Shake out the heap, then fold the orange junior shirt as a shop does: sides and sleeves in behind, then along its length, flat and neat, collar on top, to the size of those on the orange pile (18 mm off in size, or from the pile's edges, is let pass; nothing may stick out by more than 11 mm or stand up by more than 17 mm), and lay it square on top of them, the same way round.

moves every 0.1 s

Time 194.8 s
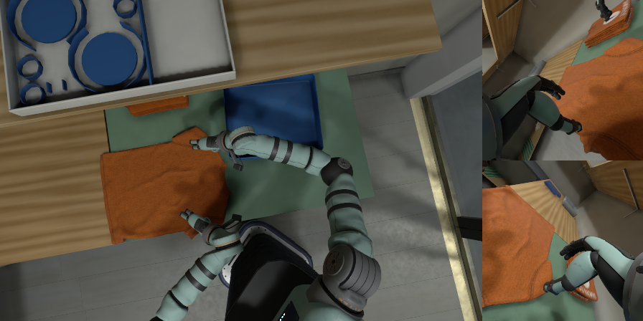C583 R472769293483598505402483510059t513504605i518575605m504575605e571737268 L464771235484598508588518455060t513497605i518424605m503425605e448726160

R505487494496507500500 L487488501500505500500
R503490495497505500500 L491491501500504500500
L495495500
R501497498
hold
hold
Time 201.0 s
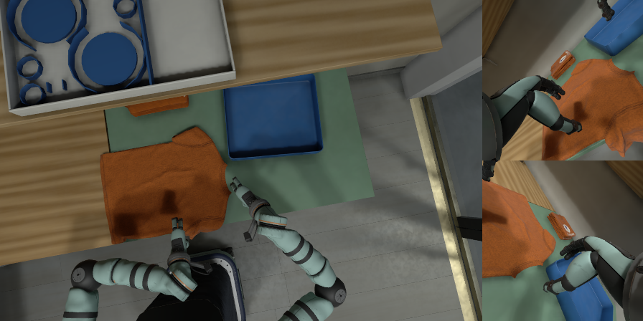C583 R501766255490599513441483579059t513504605i518575605m504575605e567751181 L454769224495598517528518406060t513497605i518424605m503425605e389744194

R499499498e501505504 L499499498e500496508
Re501505504 Le500498506
hold
hold
hold
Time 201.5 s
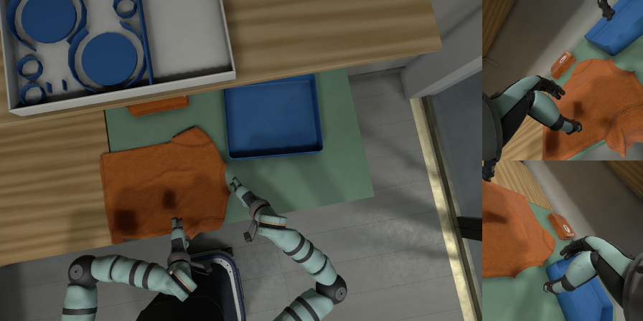C583 R501766255490599514441483579059t513504605i518575605m504575605e568752182 L453768224494598517528518406060t513497605i518424605m503425605e389741197

hold
hold
hold
B504500500
B515501499
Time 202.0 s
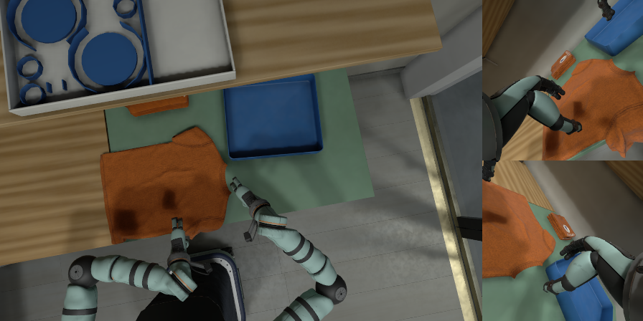C583 R501766255489598514441483579059t513504605i518575605m504575605e568752183 L453768224494598517528518406060t513497605i518424605m503425605e389742197

B529503497
B541504496
B547504496
B548503496
B542503497
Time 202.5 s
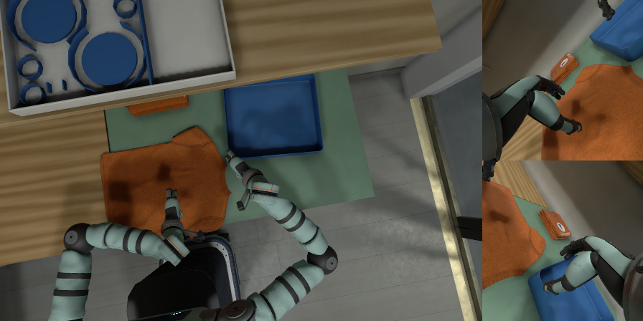C583 R496767280490599513442483580059t513504605i518575605m504575605e562752203 L448769249495599516527517405060t513497605i518424605m503425605e384743219

B531503498
B516501498
hold
hold
hold
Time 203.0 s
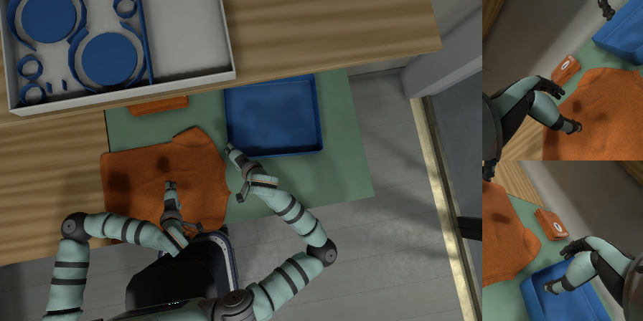C583 R496765283490598514443482580059t513504605i518575605m504575605e561752209 L448768252495598517526518405060t513497605i518424605m503425605e382740228

hold
hold
hold
hold
hold
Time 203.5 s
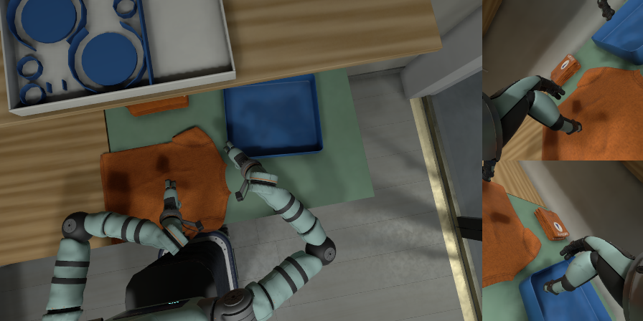C583 R495766284490599514442483580059t513504605i518575605m504575605e561752210 L447769253495598517526518405060t513497605i518424605m503425605e382742228

hold
Rt500499500 L498498499t500501500
R497499502500501500500t500500499 L493499501t500500499
R495498503500502500500t500501500i500499500m500499500 L488499503t500499500i500501500m500501500e489505499
R492498505499503499500t500504500i500497500m500498500 L481499505500501500500t500495500i500503500m500502500e481502499
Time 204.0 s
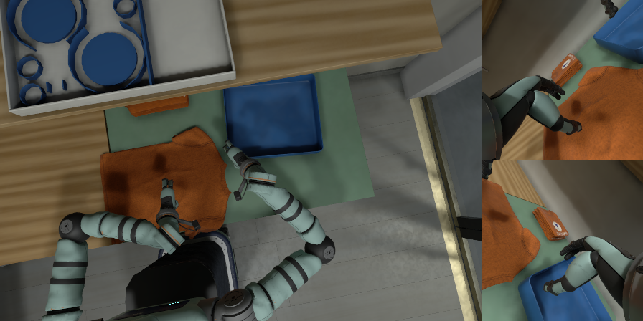C583 R494766285490599513444483581059t513504604i518575605m504575605e560752211 L444769255495598517526517405059t513497604i518425605m503425605e380742227

R490498507499503499500t500502500i500498500 L474498507499502500500t500498500i500502500e473499498
R488498509500504499500t500506500i500497500 L469498509t500495500i500502500e467497496
R487499511500505499500t500501500i500499500m500498500 L466499511500501500500t500490499i500506500m500504499e465497493
R487499511499506500500t500504500i500497500 L466499511500502500500t500498500i500502500m500501500e466503491
R486499511499506500500t499500500i500499500m500498500 L466498511499502499500t500493500i500505500m500504500e468512488
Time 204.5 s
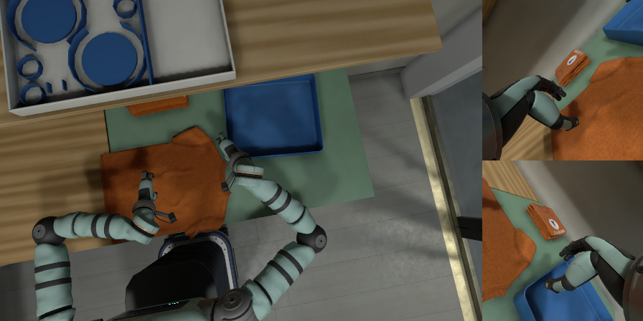C583 R488766291492599512452486587051t513508605i518571605m504572605e554752219 L426769261496599516522516404047t513489604i517430605m504428605e362741225

R486499511499505499500t500504500i500498500 L466499512499502499500t500504500i500499500m500501500
R485498511499505499500t499500500m500498500 L467499513t500502500i500501500m500502500
R485499511500506499500t500503500i500497500m500499500 L467499512500501500500i500499500
R485500511500506499500t500501500i500498500m500498500 L468498512499502500500t499500500
R485500511499505499500t500504500i500498500 L468498513499502500500t500499500i500501500m500501500
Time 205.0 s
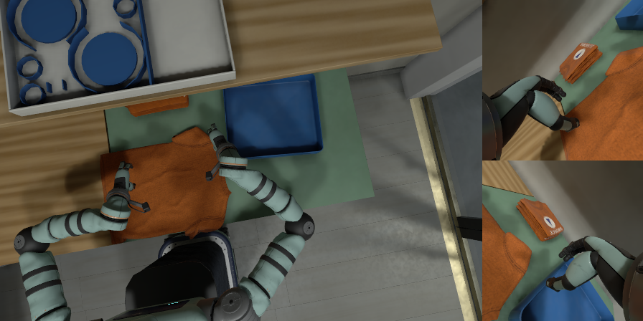C583 R480767298496599511461489591047t513511605i518569605m504570605e546753228 L408769269497599514519514403047t513490604i517430605m504431605e346746217

R485500511499505499500t500509499i500495499m500496499 L469499513500502500500t500498500i500502500m500502500
R485501511499505500500t500501500i500499500m500499500 L469500513499501500500t500495500i500503500
R485502511499505500500t500505500i500495500m500497500 L470501513498500500500t500498500m500502500
R484505511498505499500t500497500i500500501 L471504513497500499500t500495500i500503500m500502500
R484509511498505499500t500499500i500499500 L471508514497500499500t501489498i500507499m500504499
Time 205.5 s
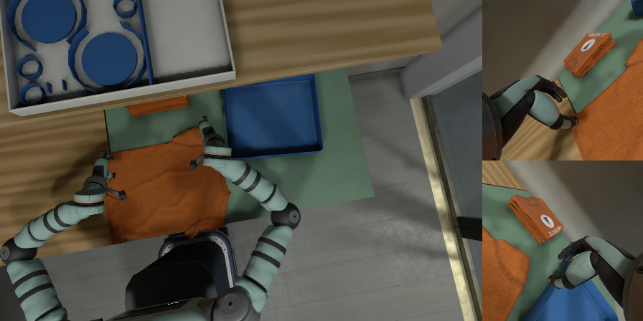C583 R471770305498600507470493595038t513515604i518565606m504567605e535753235 L392771277498600510518510402040t513486604i517434605m504433605e336747210

R484513511498504499500t500498500m500498500 L471513514497500499500t500499500i500501500m500501500
R483516511498504499500t500501500i500499500m500498500 L472515514497500499500t500494499i500505499m500503499
R483518511498505499500t500504500i500497500m500499500 L473517514497500500500t499504501i500499501m500501501
R483520511498505500500t500501500i500498500m500498500 L473519514497500500500i500501500m500502500
R484519510498504500500t500504500i500497500 L476518513497500499500t500503501
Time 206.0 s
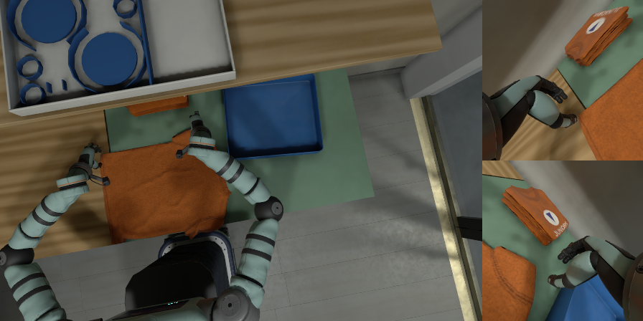C583 R462781312499600502479498598035t513516604i518563605m504564605e523756240 L376781286500600503517503402035t513484604i517437605m504436605e332750205

R487516508498503499500t501507499i500495499m500496500 L480515511498500499500t500501500m499500500
R491512505499503499500t500499500i499500500m500499500 L485512507498500500500m500501500
R493508503500502500500t500498500i500501500 L490508504
R497503501 L496503502
hold
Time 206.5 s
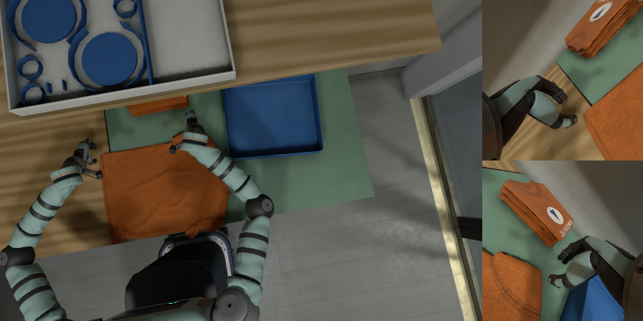C583 R458786315500600500482500598034t513517604i518562605m504563605e516757241 L370787289500600500517500402034t513484604i517438605m504437605e332752204

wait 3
L501498499
R501499500
L501498499
R501498499 L501498499
hold
hold
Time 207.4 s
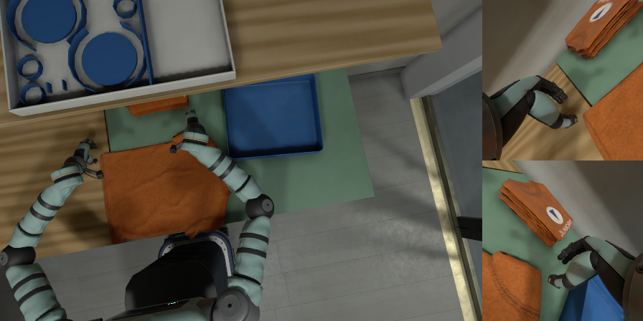C583 R458786315500600500482500598034t513517604i518562605m504563605e516757241 L370786289500600500517500402034t513484604i517438605m504437605e332752204

R500501499 L500501499
R500504499 L501504499
R500508499 L501508499
R500510499 L500510499
R499513499 L500513498
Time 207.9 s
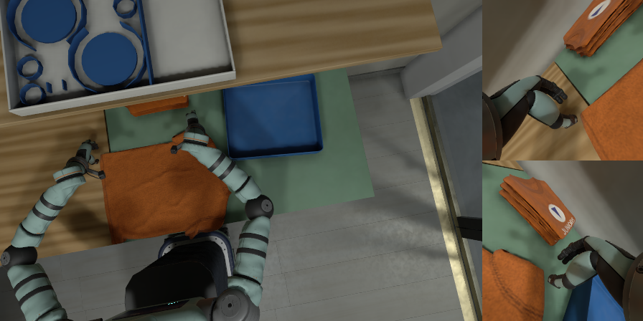C583 R458790315500600500482500598034t513517604i518562605m504563605e515759241 L370790289500600500518500402034t513484604i517438605m504437605e333754204

R499515500 L501515498
R500516500 L501515499
R500515500500501500500 L501516499
R499515499 L501516499
R499515499 L501515499
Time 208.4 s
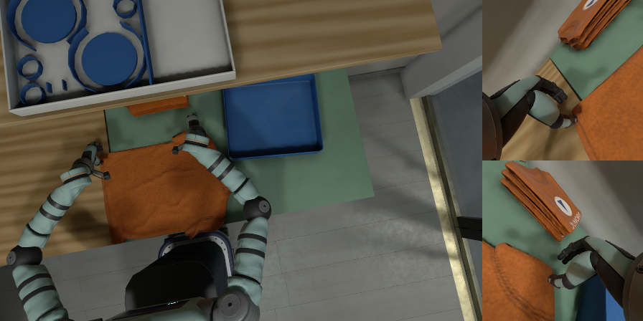C583 R458800316500600500483500599034t513517604i518562605m504563605e514763239 L371800289500600500517500402034t513484604i517438605m504437605e334759203

R500514500 L501513499500499500500
R500512500 L501511499
R500508499 L500508499500500500500
R500504499 L501505499
R500502499 L501502498
